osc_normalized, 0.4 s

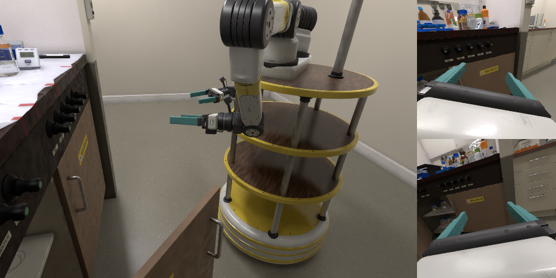R 513 6 683, 57 82 -7, 82 -58 -1, 110. L 307 456 762, 95 30 -7, 27 -91 -31, 110. Camera -164 1113 1102, 42 -78 -46, -87 -49 5

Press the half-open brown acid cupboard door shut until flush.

[0.002, -0.003, 0.002, 0.000, 0.000, 0.000, -1.00, -0.069, 0.057, -0.002, -0.039, 0.018, 0.056, -0.62]
